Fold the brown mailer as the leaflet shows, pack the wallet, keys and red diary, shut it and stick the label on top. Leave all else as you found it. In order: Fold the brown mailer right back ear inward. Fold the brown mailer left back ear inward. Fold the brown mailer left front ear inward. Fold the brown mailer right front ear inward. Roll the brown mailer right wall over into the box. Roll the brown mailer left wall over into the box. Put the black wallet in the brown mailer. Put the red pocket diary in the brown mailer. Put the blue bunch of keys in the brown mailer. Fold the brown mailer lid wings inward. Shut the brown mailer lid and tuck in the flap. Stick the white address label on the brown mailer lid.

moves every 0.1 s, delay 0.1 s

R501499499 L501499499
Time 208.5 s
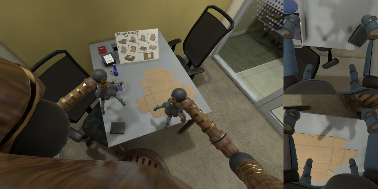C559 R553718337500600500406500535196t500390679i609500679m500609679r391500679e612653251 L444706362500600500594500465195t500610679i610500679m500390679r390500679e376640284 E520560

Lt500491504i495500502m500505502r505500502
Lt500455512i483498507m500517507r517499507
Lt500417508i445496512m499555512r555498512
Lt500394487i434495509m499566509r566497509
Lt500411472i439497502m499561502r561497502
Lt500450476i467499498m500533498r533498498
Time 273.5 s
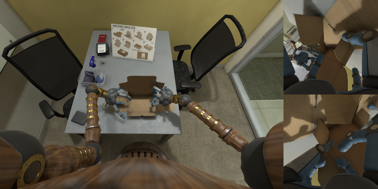C562 R528725371440564548450423540015t500500679i535500632m500534632r466500632e625648254 L473729361577564500436577500078t500555679i639500661m500457679r375500671e439668260 E501562

Rt500489505 L508509501
L502506500
Lt500504501
Lt500509502
Lt500512502
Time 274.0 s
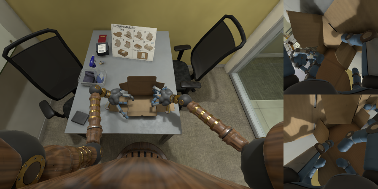C562 R528725371440564548450423540015t500500679i535500632m500534632r466500632e625648254 L477732361576565500435576500074t500551678i639500661m500457679r375500671e439668260 E501562

Lt500515502r509500505
Lt500517503r518500508
Lt500518503r518500508
Lt500518503r519500507
Rt500490505 Lr519500505
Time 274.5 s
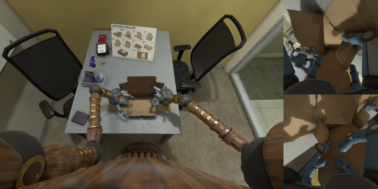C562 R528725371440564548450423540016t500499679i535500632m500534632r466500632e625648255 L477731362576565500435576500077t500554678i639500661m500457679r392500678e439668260 E501562

Lr519500505
Lr518499503
L499504499t500516503r513499501
Lr507499500
Lt500515502
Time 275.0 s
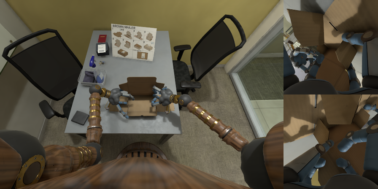C562 R528725371440564548450423540015t500499679i535500632m500534632r466500632e625648255 L477731362576564500436576499076t500554678i639500661m500457679r413500683e439668261 E501562

Rt500489505
L499504499501501499500
hold
L499503499
R500503500
R497493498
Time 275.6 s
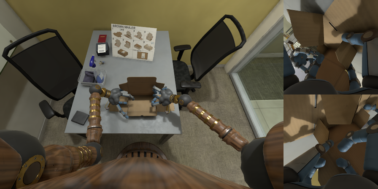C562 R528725371440564548450423540016t500499679i535500632m500534632r466500632e625648255 L477731362576565500435576499076t500553678i639500661m500457679r412499683e439668261 E501562

R494482492500499499500
R496477478t500494502
R502479463500498500500t500507496e526482483
R506485456500495500500t500510495e537471491
R505492457500490500500t500509496e538467502
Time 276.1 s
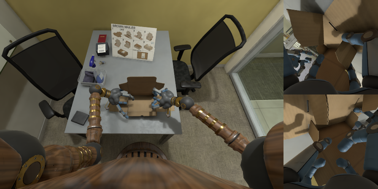C562 R528715359439564546448423539022t500493682i535500632m500534632r466500632e630645247 L477731361576564500436576499076t500553678i639500661m500457679r412499683e439668260 E501562

R503501463499485500500
R501508468499482500500e535460541
R501511472500481501500e530458553
R501512473500481500500e523458559
R501511475500481500500e512470546
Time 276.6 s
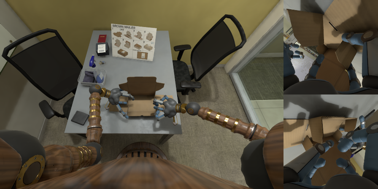C562 R528717340428564527440423523015t500500679i535500632m500534632r466500632e647626258 L476731362576565500435576499076t500553678i639500661m500457679r413500683e439668261 E501562

R500511476500481500500e502487526
R500515483500484500500
R499519492499489500500
R498512507499494500500
R499501520
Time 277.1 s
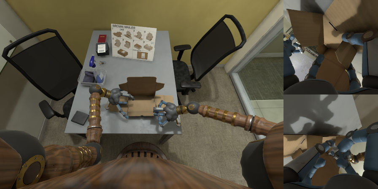C562 R528726331423564507436423506015t500500679i535500632m500534632r466500632e648622270 L476731362576565500435576499076t500553678i639500661m500457679r413500683e439668260 E501562

R499495527e494500519
R498493529
R499496530
R498500530t500498501
R498505531
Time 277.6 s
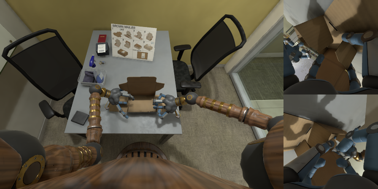C562 R528723346424564506436423506013t500502678i535500632m500534632r466500632e645624278 L476731361576565500435576499076t500553678i639500661m500457679r413500683e439668260 E501562

R498508529e485509516
R499507518t500496502
hold
Rt500495502
R499500498t500495503
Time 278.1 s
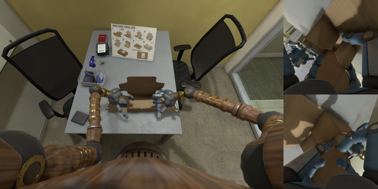C562 R528726356424564506436423506013t500502677i535500632m500534632r466500632e639627283 L477731361576565500435576499076t500553678i639500661m500457679r412500683e439668260 E501562

Rt500494503 Lt500502501i494500505
Li487500509
Li483500510
Rt500494503 Lt500505502i482500510
Lt500508503i482500508
